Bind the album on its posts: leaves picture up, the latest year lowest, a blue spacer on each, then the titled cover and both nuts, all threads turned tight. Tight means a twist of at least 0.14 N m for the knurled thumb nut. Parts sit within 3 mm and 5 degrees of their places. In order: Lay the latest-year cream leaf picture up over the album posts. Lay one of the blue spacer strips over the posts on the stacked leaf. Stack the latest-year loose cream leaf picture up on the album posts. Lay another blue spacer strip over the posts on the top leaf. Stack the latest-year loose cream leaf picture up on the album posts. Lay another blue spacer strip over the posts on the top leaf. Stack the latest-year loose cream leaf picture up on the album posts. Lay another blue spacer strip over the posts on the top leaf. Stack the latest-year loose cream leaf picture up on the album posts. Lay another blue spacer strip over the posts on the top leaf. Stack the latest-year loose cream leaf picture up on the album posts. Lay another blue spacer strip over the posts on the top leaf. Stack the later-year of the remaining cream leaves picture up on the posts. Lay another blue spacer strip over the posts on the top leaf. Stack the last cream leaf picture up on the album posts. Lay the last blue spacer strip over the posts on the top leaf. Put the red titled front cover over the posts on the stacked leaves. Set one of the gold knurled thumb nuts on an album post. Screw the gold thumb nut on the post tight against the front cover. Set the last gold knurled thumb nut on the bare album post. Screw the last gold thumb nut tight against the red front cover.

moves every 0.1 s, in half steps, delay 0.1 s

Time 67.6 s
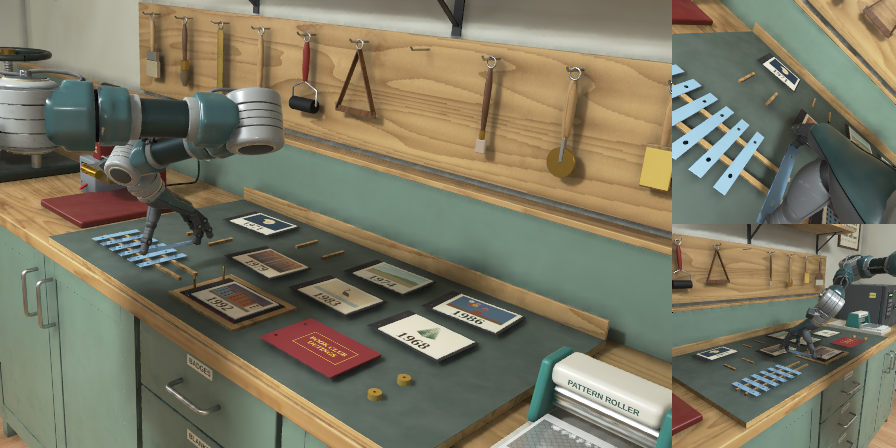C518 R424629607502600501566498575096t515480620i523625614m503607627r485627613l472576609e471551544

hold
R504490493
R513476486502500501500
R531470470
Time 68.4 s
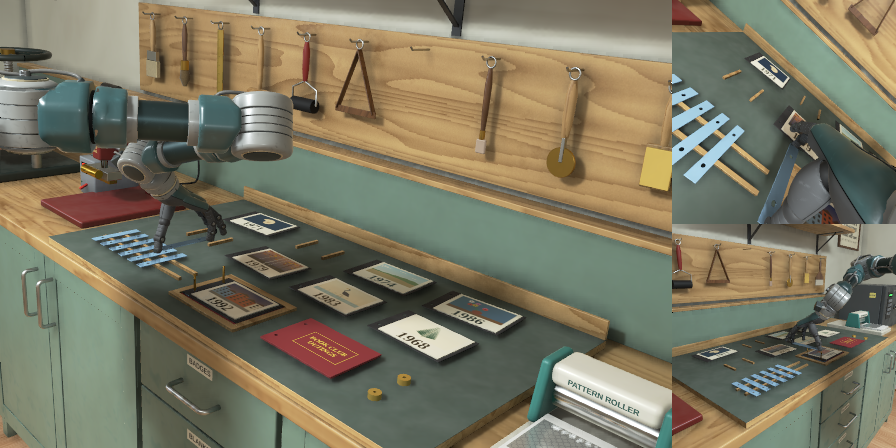C518 R437625597501600504565496576096t514481620i523626613m503608626r485627613l472576609e478550517

R557502452504498501500
R538504466
R523506479e495502454
R511506488
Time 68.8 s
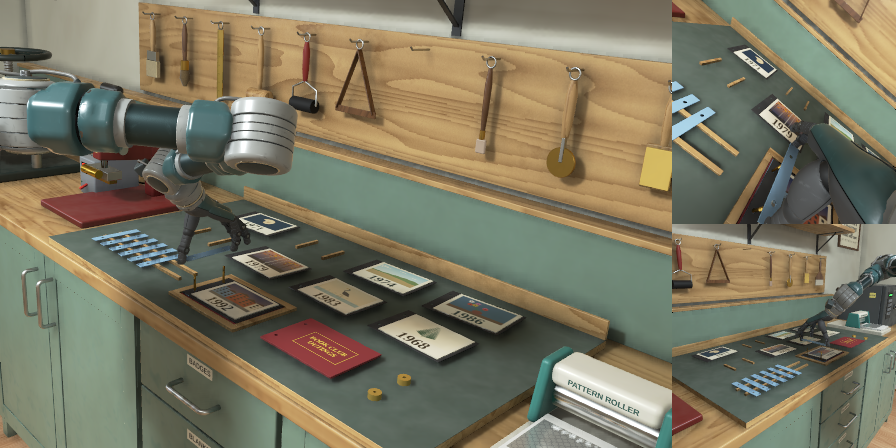C518 R448625588500600507564495577096t514481620i523626613m503608626r485627613l472576609e478549503

R505506496
R501506498
hold
hold
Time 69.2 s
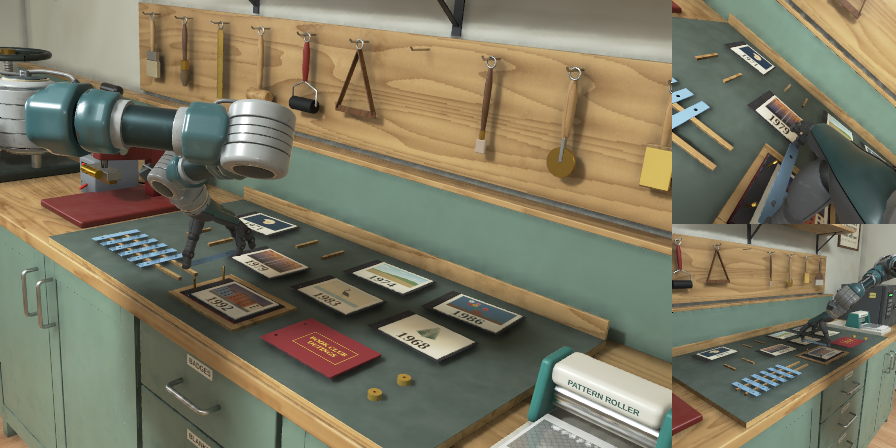C518 R450627587500600507564495577096t514481620i523626613m503608626r485627613l472576609e478549500

hold
R490510503
R483522507499500498500
R483528507
R487524506
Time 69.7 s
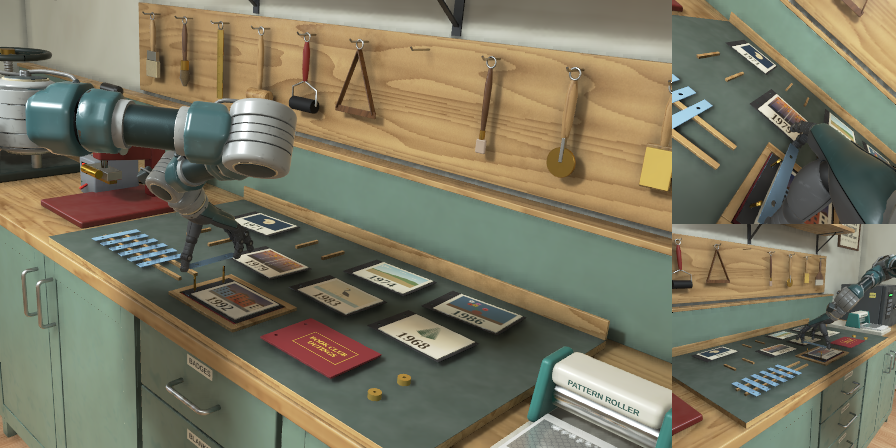C518 R448630588500600506564495577096t514481620i523626613m503608626r485627613l472576609e478549505

R494516502
R498510499
R501506498
R501506498
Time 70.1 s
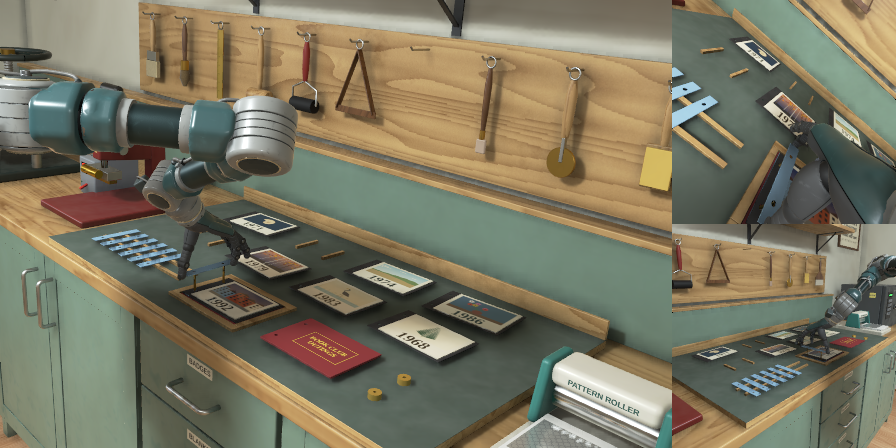C518 R447633588501600506564495577096t514481620i523626613m503608626r485627613l472576609e478550508

R501506498
R498510499
R498516499
R498524499
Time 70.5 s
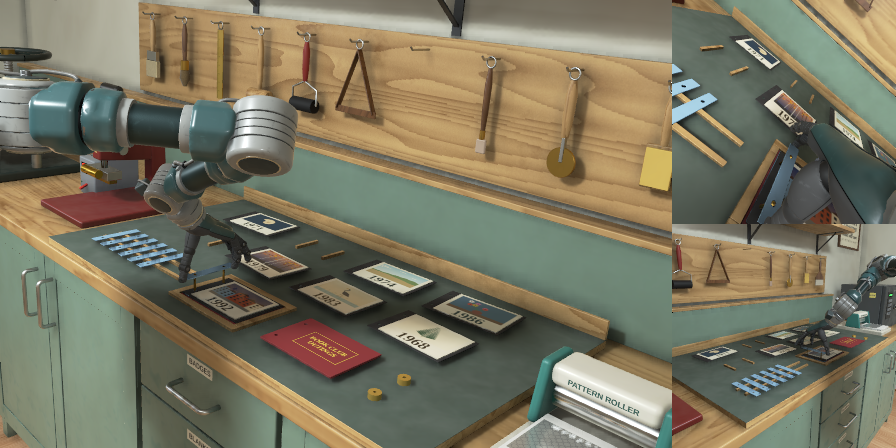C518 R448635588500600506564495577096t514481620i523626613m503608626r485627613l472576609e478550509

R498526499
R498524499
R498514499
hold
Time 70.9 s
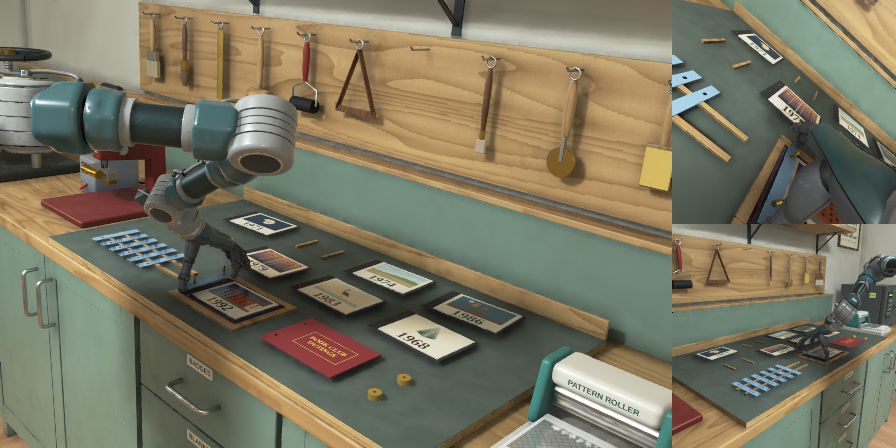C518 R448640588501600506564495577096t514481620i523626613m503608626r485627613l472576609e478550512

hold
hold
Rt502500500i500498502m500506499
hold
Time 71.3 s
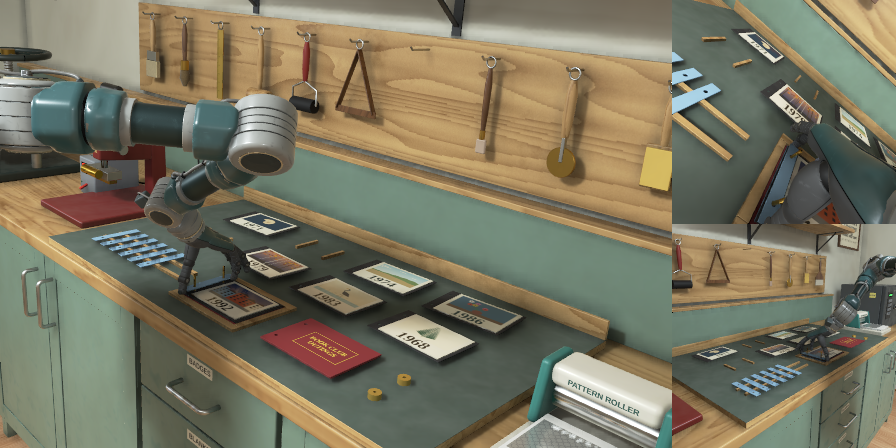C518 R448640588501600506564495577096t514481620i523626613m503608626r485627613l472576609e478550513

Rt503500500i501500500m500506498
R499500498t501500500i500501499m500506498
Rt499500500m500506498
Ri500501499m500505498
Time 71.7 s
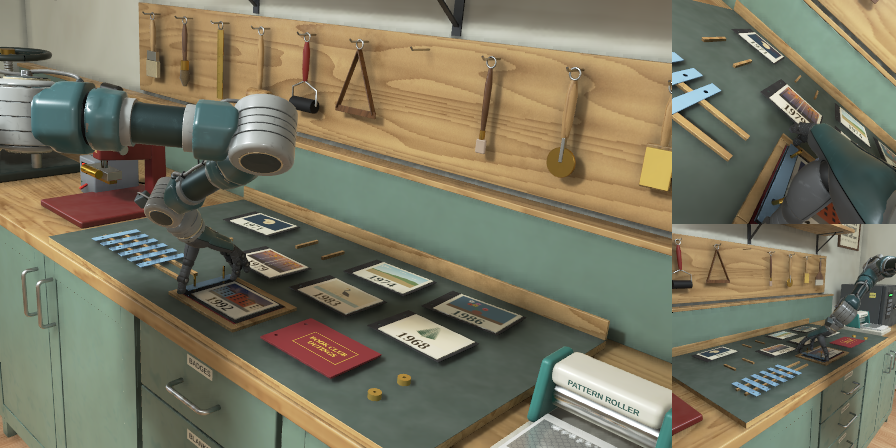C518 R448640588501600506564495577096t516481620i524626614m503617624r485627613l472576609e478550512

Rm500504499
Ri500500501
Ri500499501
Rm500502500
Ri500501500
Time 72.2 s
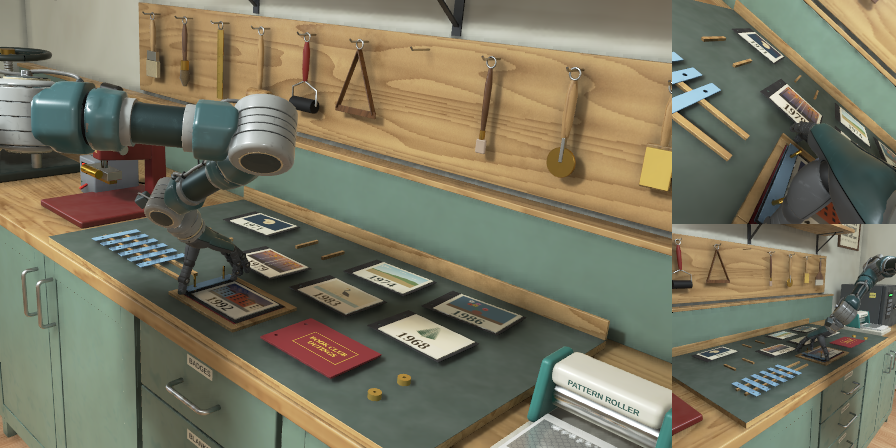C518 R448641588501600506564495577096t515481620i524626614m503622623r485627613l472576609e478550512

Rm500502499
R498496499
R497486497i500502498m500501500
R495472497i500502498
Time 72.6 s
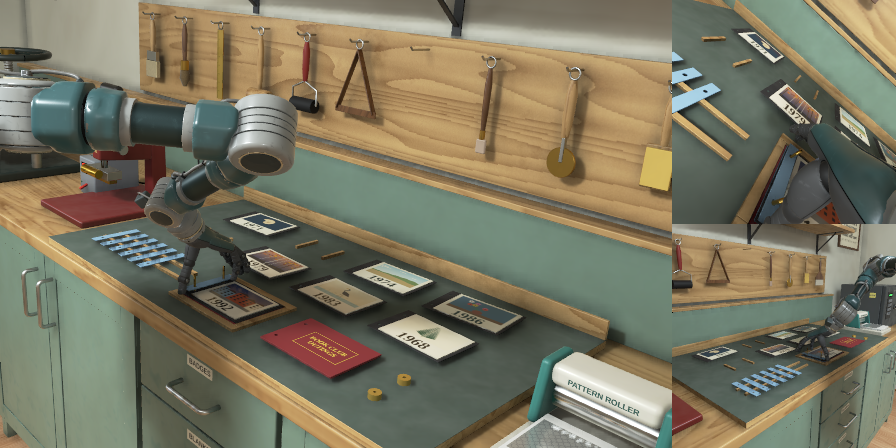C518 R448640588501600506564495577096t515481620i524625614m502625622r485627613l472576609e478550512

R495456497m500501500
R498446499i500502498m501501499
R499450498i500502498
R499462498m501501499
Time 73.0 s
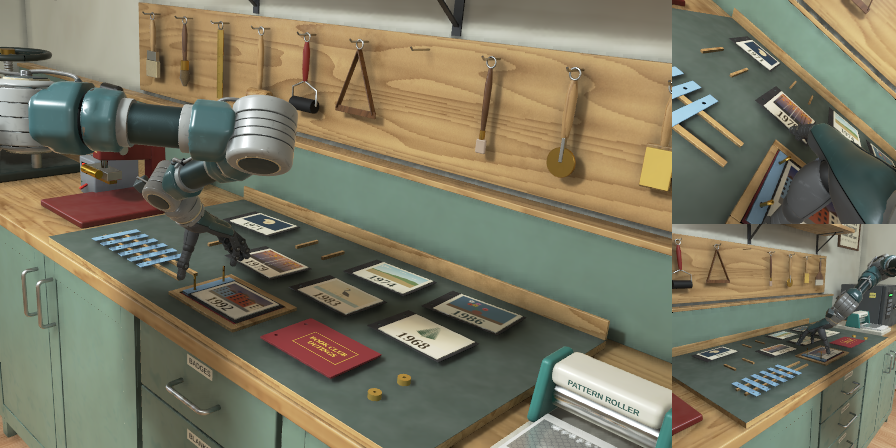C518 R447630588501600506564495577096t515481620i523623615m503626622r485627613l472576609e478549506

R498480499i500502498
hold
Ri500502498
hold
Ri501502498
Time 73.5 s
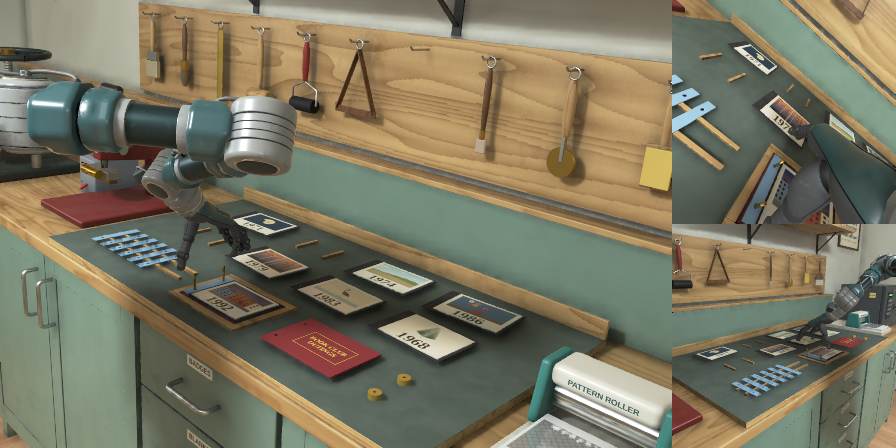C518 R447628588500600506564495577096t515481620i523621617m504626621r485627613l472576609e478549504

hold
R499492498i500502498
R499478498
R498468499i500503499
R498468499
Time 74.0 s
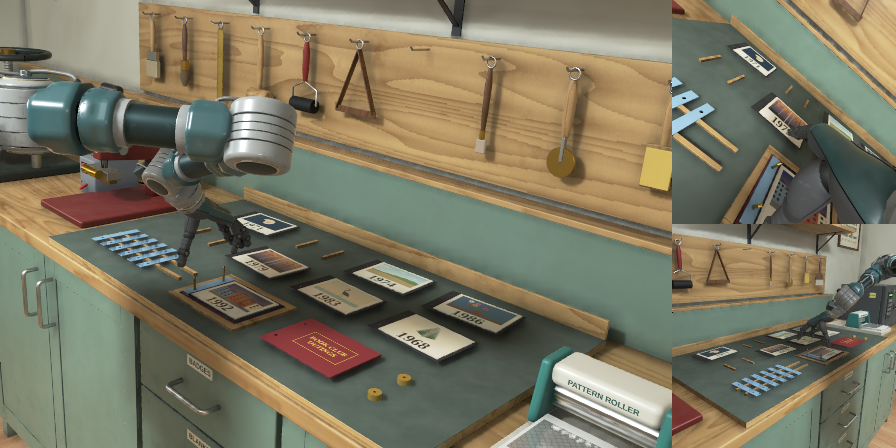C518 R447624588500600506564495577096t515481620i523620617m504626621r485627613l472576609e478549502

R498478501
Ri500505497
R498498499
hold
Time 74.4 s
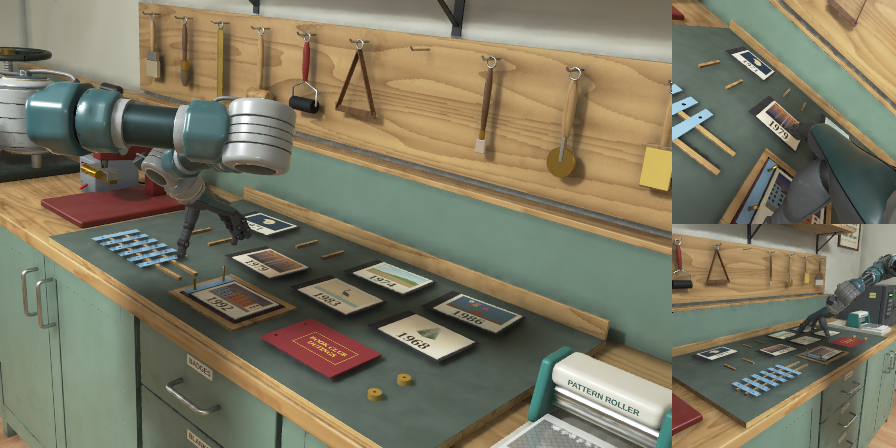C518 R447622588500600506564495577096t515481620i523625614m504626621r485627613l472576609e478549501

Ri500501499
Ri501502499 B498497498
B495491494
B489481488
Ri500499500 B483471481
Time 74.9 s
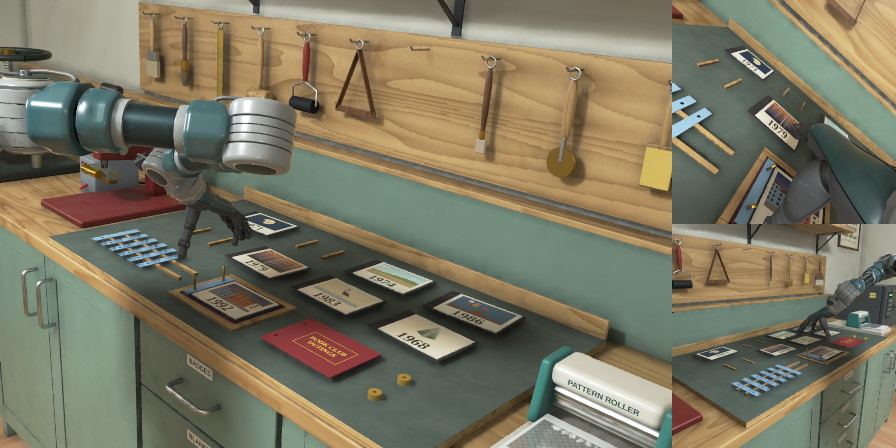C518 R449622587501600506564495576096t515481620i524627613m504626621r485627613l472576609e479549500

R503500495502500499500 B477463476
B473458472
Ri499498501 B471455471
B472455470
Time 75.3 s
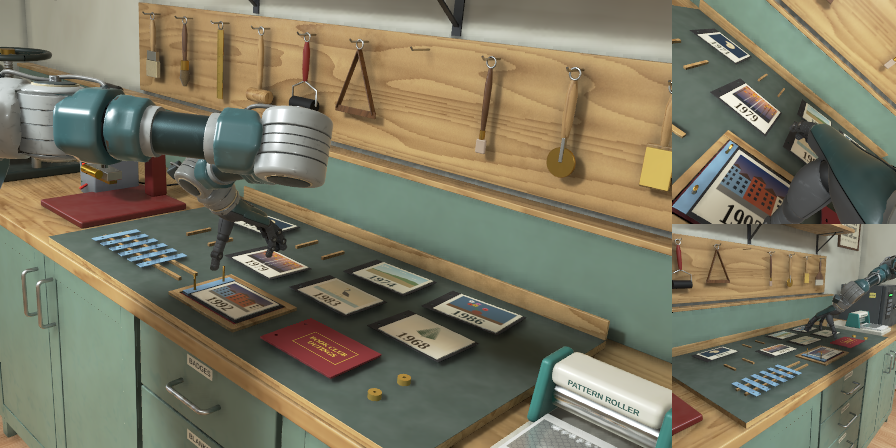C518 R473622570501600507570494571096t515481620i524626613m504626621r485627613l472576609e498549478

Ri500498502 B474457472
R496498501i500498502 B476462474
Ri500500501 B480468479
Ri500503498 B486477484
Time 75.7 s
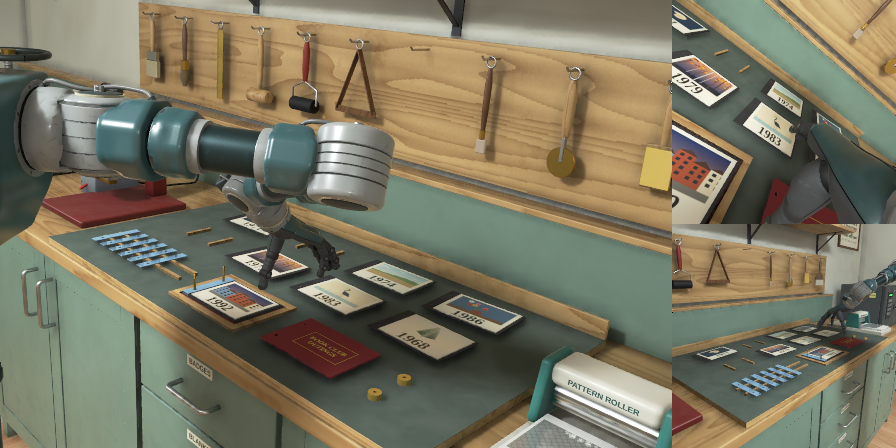C518 R496622551502600507575494566096t515481620i523624615m504626621r485627613l472576609e514549459

B492487491
hold
hold
hold
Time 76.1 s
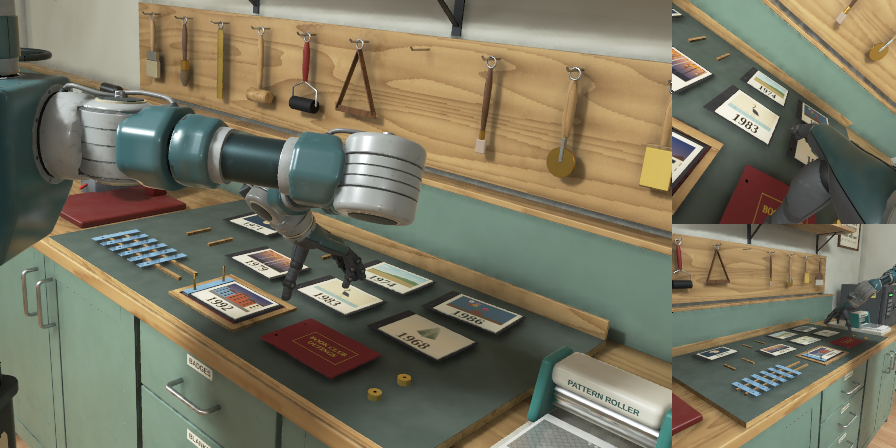C518 R503622545502600507577494564096t515481620i523625615m504626621r485627613l472576609e517549455

hold
hold
hold
hold
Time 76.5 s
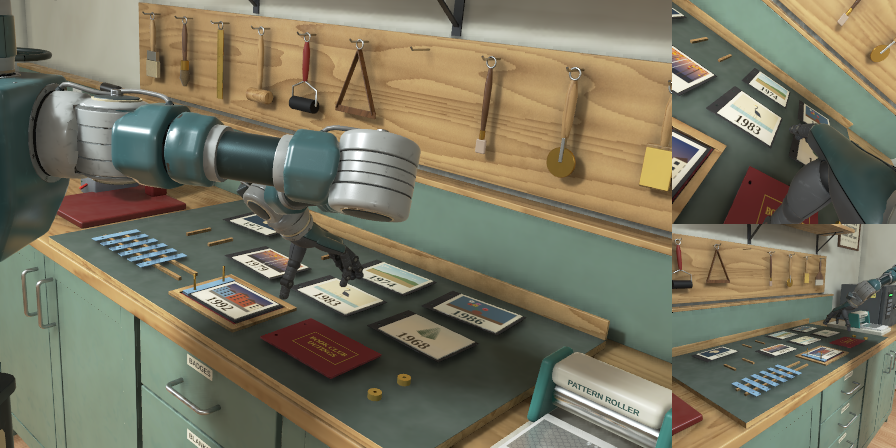C518 R502622546502600506577494564096t515481620i523625615m504626621r485627613l472576609e517549455

hold
hold
R521502507500498500500
R546504516500496500500
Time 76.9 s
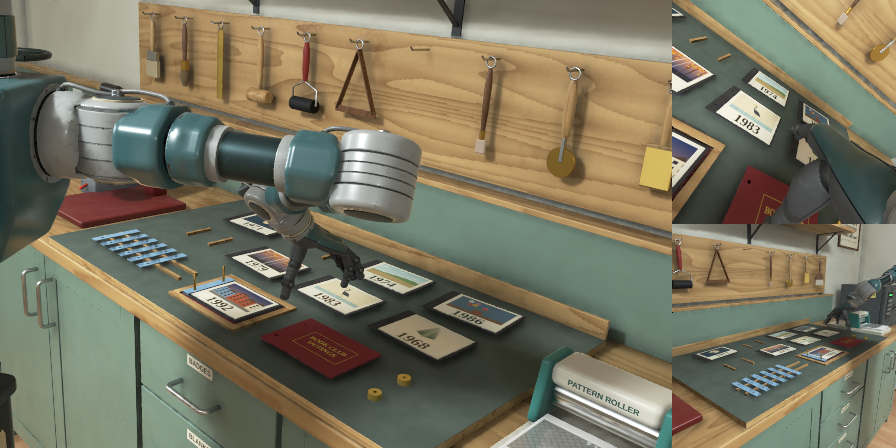C518 R502622546502600506577494564096t515481620i523625614m504626621r485627613l472576609e517548455

R581508527498494501500
R602508535498490501500
R620510542500490500500
R629510544501488502500
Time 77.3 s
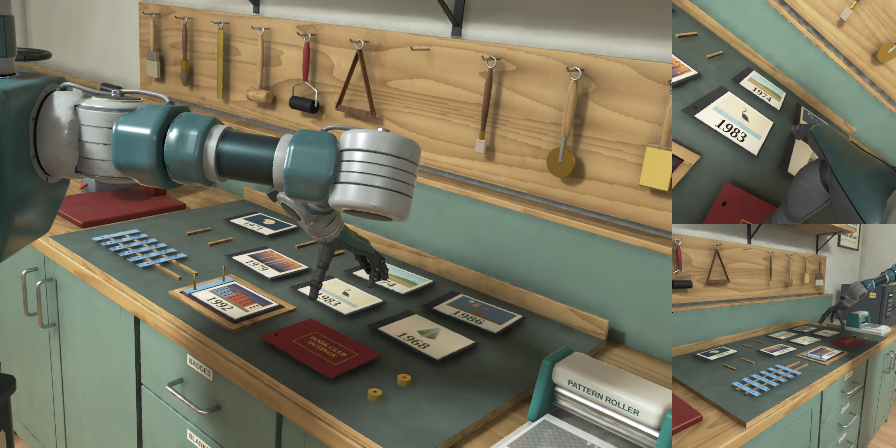C518 R520623551501600505573496568096t515481620i523625614m504626621r485627613l472576609e517548455

R634512545500488500500
R634510545500488500500
R634512545500490500500
R634510545500490500500
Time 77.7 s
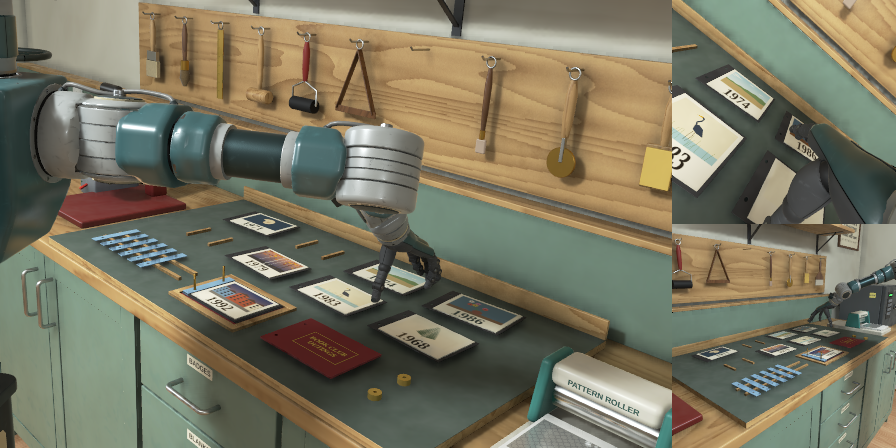C518 R544626559499600505568497574096t515481620i523625614m504626621r485627613l472576609e518548461

R629512544498490501500
R622510542498490501500
R599516534499490498500
R570522526i500501499
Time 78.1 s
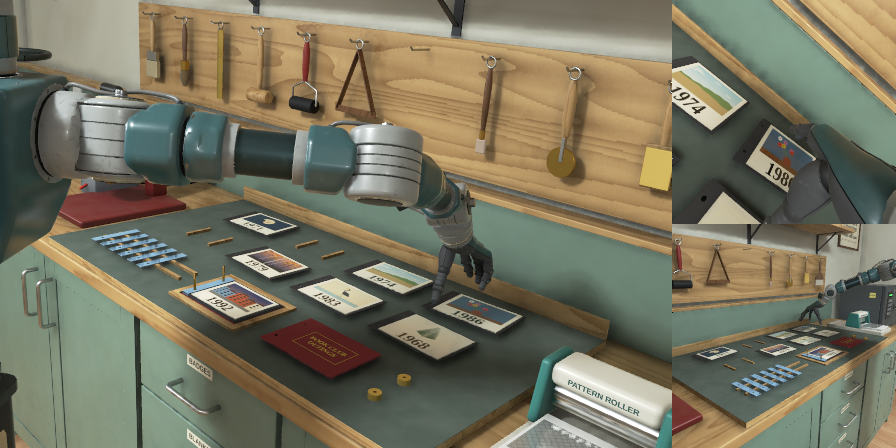C518 R573628569496600504562499579096t515481620i523625614m504626621r485627613l472576609e520552483

R535528513501496498500
R513524502
R501516498
R496508499
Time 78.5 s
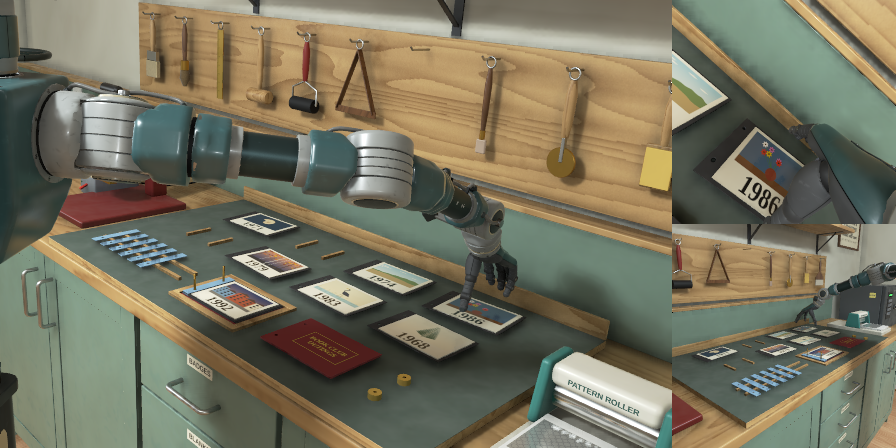C518 R581634572497600505559498581096t515481620i523623616m504626621r485627613l472576609e519556491

R494504500
hold
R495498497
hold
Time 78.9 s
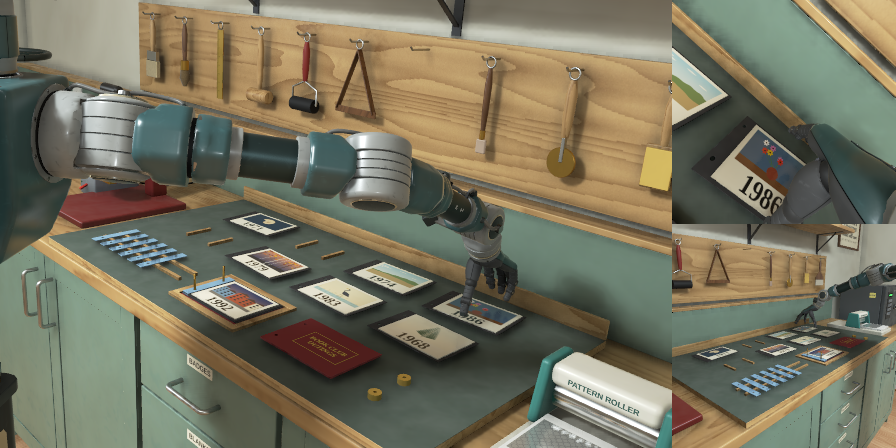C518 R581635572497600505559498581096t515481620i523623616m504626621r485627613l472576609e519556491

Rt501498499
Rt500506503
Rt500507503
hold
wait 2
